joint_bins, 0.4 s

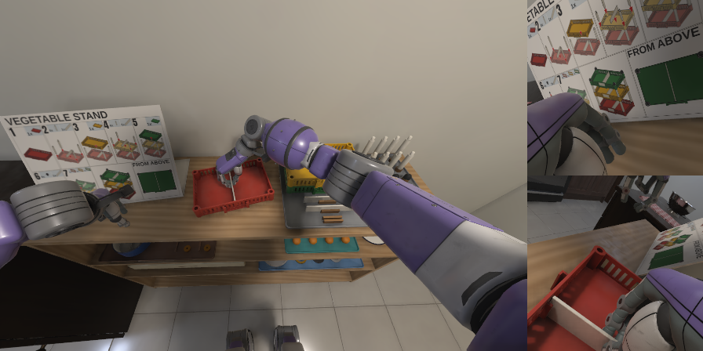R joints 74 5 -68 49 94 -68 -72, 498 80 34, 0 4 -100, -22 97 4, 0, tips 16 40 124, 24 54 125, 7 53 125, -10 43 56. L joints 51 84 -64 135 31 -81 101, 350 352 99, 0 0 -100, -76 -65 0, 27, tips 15 -26 124, 24 -68 125, 6 -67 125, -10 -41 66. Torso joints 517. Base. Head -4 50. Camera 106 -6 529, 64 -5 -76, -7 -100 0

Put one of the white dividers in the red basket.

129 129 128 130 128 127 130 9 127 115 132 129 135 130 129 136 132 128 128 128 128 128 128 128 128 128 128 72 128 128 128 128 128 128 128 128 128 128 128 128 128 128 128 128 128 128
